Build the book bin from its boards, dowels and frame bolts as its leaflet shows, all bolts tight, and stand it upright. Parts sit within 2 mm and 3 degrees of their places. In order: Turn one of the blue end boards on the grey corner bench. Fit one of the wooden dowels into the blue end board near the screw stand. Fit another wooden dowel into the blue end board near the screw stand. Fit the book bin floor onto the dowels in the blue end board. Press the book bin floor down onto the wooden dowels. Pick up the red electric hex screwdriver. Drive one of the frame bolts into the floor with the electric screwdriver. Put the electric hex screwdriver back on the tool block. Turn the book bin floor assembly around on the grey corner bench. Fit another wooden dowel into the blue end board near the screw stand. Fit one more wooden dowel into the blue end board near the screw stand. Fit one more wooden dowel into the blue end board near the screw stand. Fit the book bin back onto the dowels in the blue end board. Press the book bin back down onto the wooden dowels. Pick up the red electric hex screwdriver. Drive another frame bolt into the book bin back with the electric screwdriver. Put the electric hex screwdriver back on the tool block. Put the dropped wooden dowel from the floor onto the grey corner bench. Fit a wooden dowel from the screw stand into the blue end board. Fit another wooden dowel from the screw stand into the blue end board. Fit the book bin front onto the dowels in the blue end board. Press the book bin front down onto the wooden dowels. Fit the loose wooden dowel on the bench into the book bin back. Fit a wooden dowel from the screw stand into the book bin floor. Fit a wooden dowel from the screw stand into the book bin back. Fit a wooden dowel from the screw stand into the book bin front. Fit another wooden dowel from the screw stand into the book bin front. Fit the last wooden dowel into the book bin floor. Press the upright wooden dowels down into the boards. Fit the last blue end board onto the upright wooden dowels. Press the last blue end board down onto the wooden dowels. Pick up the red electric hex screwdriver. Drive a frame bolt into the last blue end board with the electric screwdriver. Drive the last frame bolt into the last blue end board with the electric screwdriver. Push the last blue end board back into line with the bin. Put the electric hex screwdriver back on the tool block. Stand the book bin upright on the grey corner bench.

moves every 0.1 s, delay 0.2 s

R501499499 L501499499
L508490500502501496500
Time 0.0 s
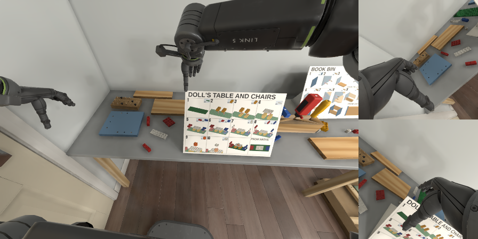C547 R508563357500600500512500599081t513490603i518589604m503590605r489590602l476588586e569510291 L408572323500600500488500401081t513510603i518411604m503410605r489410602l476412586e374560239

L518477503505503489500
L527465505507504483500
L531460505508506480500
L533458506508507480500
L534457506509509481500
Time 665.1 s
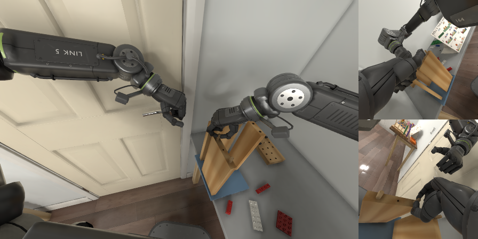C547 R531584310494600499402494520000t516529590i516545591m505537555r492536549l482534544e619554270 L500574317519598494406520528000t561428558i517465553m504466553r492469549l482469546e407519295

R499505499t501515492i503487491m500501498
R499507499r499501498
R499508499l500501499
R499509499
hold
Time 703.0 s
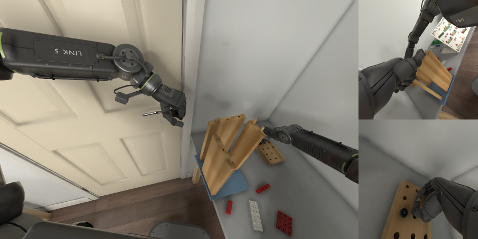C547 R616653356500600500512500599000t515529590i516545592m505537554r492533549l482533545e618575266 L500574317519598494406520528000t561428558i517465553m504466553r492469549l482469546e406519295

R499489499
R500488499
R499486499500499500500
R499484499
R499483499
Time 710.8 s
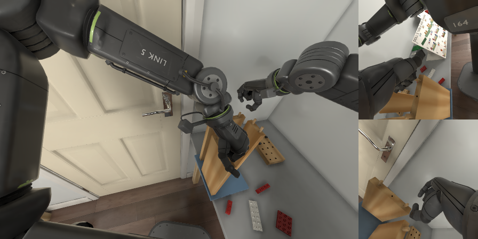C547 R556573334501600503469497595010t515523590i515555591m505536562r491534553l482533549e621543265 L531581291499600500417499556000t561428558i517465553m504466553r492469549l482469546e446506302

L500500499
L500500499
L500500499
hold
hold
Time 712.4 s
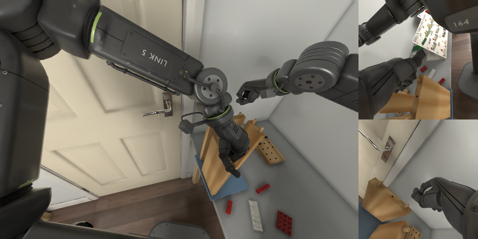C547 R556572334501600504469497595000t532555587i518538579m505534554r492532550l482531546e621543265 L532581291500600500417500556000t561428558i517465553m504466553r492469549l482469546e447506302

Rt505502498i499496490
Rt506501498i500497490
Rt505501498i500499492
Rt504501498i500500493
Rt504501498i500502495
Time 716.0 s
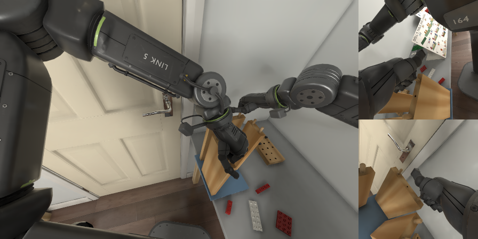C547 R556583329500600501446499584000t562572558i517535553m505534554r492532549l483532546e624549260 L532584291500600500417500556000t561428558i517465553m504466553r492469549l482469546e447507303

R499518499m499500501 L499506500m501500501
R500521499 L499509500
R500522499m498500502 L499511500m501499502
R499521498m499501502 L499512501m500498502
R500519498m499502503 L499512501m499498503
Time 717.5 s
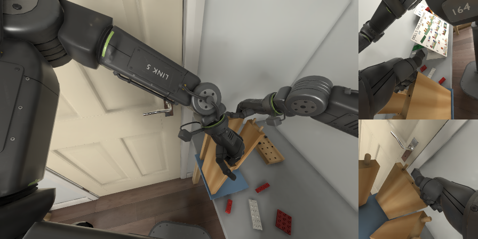C547 R556588330499600503445497584000t562572558i517535553m506535555r492532549l483532546e625550260 L532588293503600500417502555000t561428558i517465553m504466554r492469549l482469546e448511307

Rm498501496 Lm499499501
Rm499503495 Lm498498500
Rm501503496 Lm497497499
Rm502504497 Lm497497499
R500507499m503503499 L497513501m497499500
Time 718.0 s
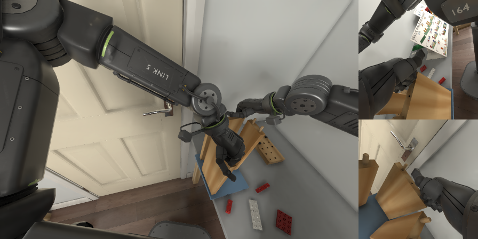C547 R556588330499600503445497584000t562572558i517535553m503533553r492532549l483532546e625550260 L533588292503600500417502556000t561428558i517465553m505466554r492469549l482469546e448511306

R500501499m503501501 L497507501m499502502
R500494499m502497504 L497500501m501504503
R500487500 L497492501m504504503
R500481499m499497504 L496486502m504504503
R501479496500499500500m498499501 L496481504m504501501
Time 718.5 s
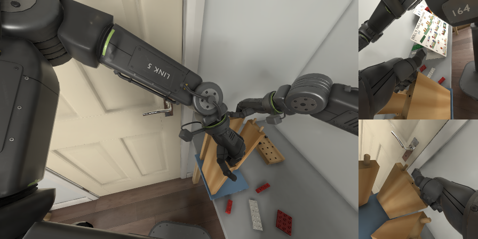C547 R556587330500600501445499583000t562572558i517535553m507536553r492532549l483532546e625550260 L532588292501600500417501556000t561428558i517465553m503466554r492469549l482469546e449510305

R507484490500497500500m498500499 L494483512m500499499
R515491485500494500500 L492489526501498500500m498498498
R522498481500492500500 L489495538m498498498
R525502479500490500500m500500499 L487498545500497500500
R521504482500491500500 L488501538
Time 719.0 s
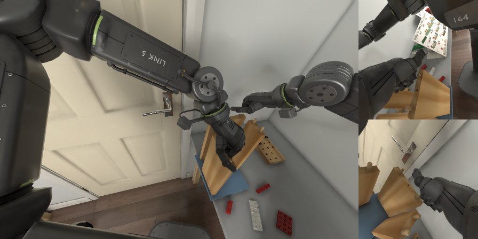C547 R558580327499600501443499582000t562572557i517535553m505533555r492532549l483532546e626548256 L531582294500600500417500556000t561428558i517465553m506468555r492469549l482469546e445508304

R512506488 L492504523
R504508494 L496507508
R500510498 L498507501
R499512499 L499507499
R499514500 L499506499
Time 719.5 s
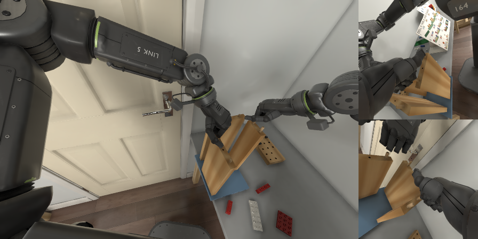C547 R567582320499600501434499575000t562572557i517535553m505533554r492532549l483532546e629550246 L527582309500600499415500553000t561428558i517465553m505466554r492469549l482469546e441513306

R498515499 L499506499
R499519499499500499500m500501500 L499507499
R500521499m500502501 L500508500
R500522499m499502502 L500510500
R500522499m499503503 L499512501m499499501
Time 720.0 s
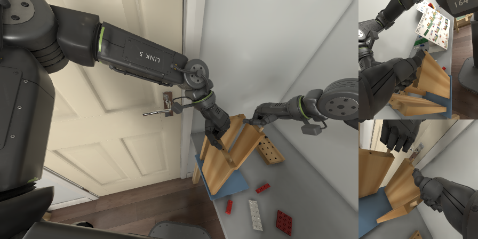C547 R567586321499600502434498575000t562572557i517535553m505533553r492532549l483532546e629551246 L527585310500600500415500553000t561428558i517465553m505466554r492469549l482469546e442514308

Rm499503504 L499513501m499498502
Rm499503505 L499513501
Rm500501505 L499514501m499497504
R500515500m500500505 L499517501m499498505
R500511500m501499504 L499521501m500498506
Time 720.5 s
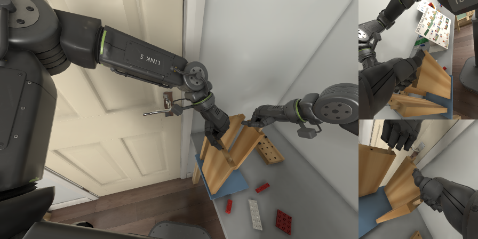C547 R567588322499600504434496575000t562572557i517535553m504535554r492532549l483532546e630552247 L527586311501600500415501553000t561428558i517465553m504466552r492469549l482469546e442515309

R500509500m501500503 L499522500m501498507
Rm501500501 L499520500m501498507
Rm500501498 Lm501497507
Rm499502497
Rm498503496 Lm500496505
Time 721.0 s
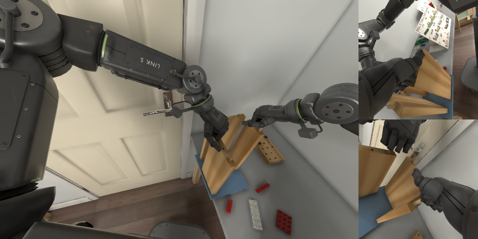C547 R567588322499600503434497575000t562572557i517535553m505533556r492532549l483532546e630552247 L528588311503600500415502553000t561428558i517465553m505467554r492469549l482469546e442517310

Rm498503497
Rm498502498 L500517500m499496503
Rm498500501 Lm498497502
Rm499498504 Lm498498501
R501509499m501498505 Lm498500502
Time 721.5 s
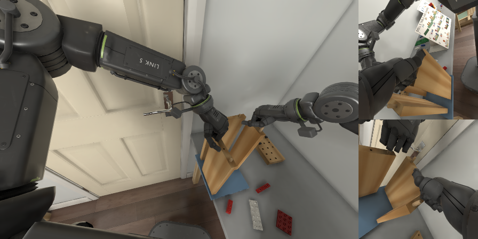C547 R567588322499600502434498575000t562572557i517535553m504536551r492532549l483532546e630552247 L528588310504600500415503553000t561428558i517465553m505465554r492469549l482469546e442517310

R501506499m502498506 L499514499m500501502
R500500499m503499507 L499508500m501502503
R500494500m503500505 L498501500m502502505
R499486501m502502502e499491502 L499493500m503501505
R499481500m500503496e499491503 L499487502m503499504
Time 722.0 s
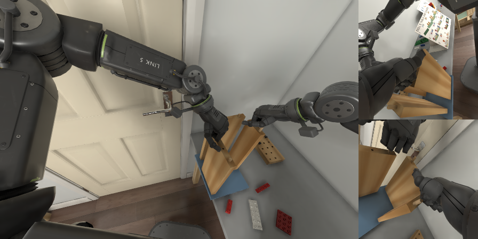C547 R567587321500600502434499575000t562572557i517535553m506532557r492532549l483532546e629552247 L527588310502600500415502553000t561428558i517465553m504467553r492469549l482469546e442516309

R499479496m498501495 L500481504m501497500
R500484490500499500500 L500483512501499501500m499498497
R502492484 L502489527501497500500
R504499480500498500500 L504495539500496500500m499500497
R505503478500497500500 L505498546500496500500
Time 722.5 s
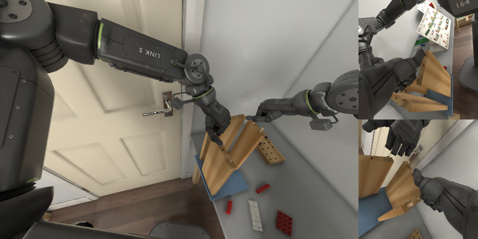C547 R567581320500600501434499575000t562572557i517535553m505534555r492532549l483532546e629549245 L527583311500600500415500553000t561428558i517465553m506466556r492469549l482469546e442514307

R504504482 L504501538500497500500
R502506488 L502504523
R500508494 L499507509
R499510497 L498507502
R498512499 L498507499
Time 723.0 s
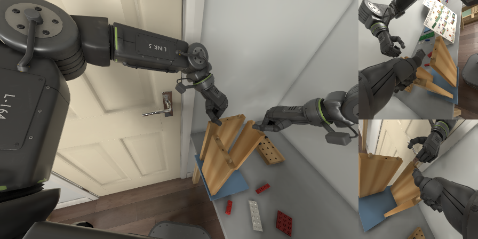C547 R569582312500600501432499573000t562572557i517535553m505534554r492532549l483532546e630550237 L529582327500600499413500549000t561428558i517465553m505466554r492469549l482469546e446519310

R498514499 L499506499
R499515499 L499506499
R500519499m499500500 L500507499
R500521499m499501500 L500508500m499501500
R500522499 L500510500
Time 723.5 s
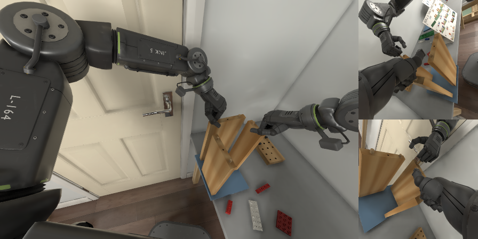C547 R569586312499600502432498573000t562572557i517535553m505533553r492532549l483532546e631552237 L529585328500600500413500549000t561428558i517465553m505466553r492469549l482469546e447521311

R500522499m499502501 L499512500m498501501
Rm499502503 L499513500m498500502
Rm500502504 L499514500m499499502
R500501502500500500500m500502505 L500501502500500500500m500497503
Lm501496503
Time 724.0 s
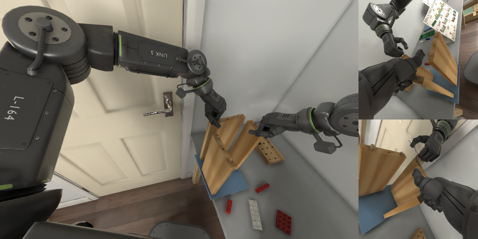C547 R569588314499600504432496573000t562572557i517535553m504534552r492532549l483532546e631552238 L530586329501600500412501548000t561428558i517465553m504468553r492469549l482469546e447522313

Rm500502504 Lm501495503
Lm502497501
Rm500501502 Lm502500499
Rm500502503 Lm502504496
L498501497m500504497
